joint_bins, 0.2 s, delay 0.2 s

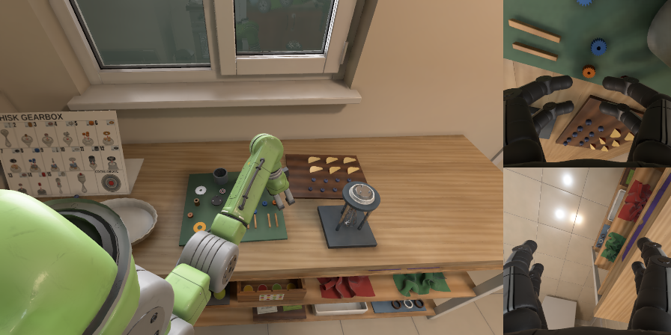R joints 30 0 95 23 108 162 28, 474 -425 185, 0 0 -100, 64 77 0, 126, tips 18 -74 147, 18 74 147, -18 74 147, -18 -74 147. L joints 4 0 61 46 51 -119 -91, 596 189 38, 19 -17 -97, 64 77 -1, 34, tips 19 25 131, 18 -25 131, -18 -25 131, -18 24 131. Torso joints 700. Base. Head 28 46. Camera 106 38 708, 61 33 -72, 47 -88 0

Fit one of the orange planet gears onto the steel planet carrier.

128 128 128 128 128 128 128 255 128 128 128 128 128 128 128 128 128 128 128 128 128 128 128 128 128 128 128 69 128 128 128 128 128 128 128 128 128 128 128 128 128 128 128 128 128 128
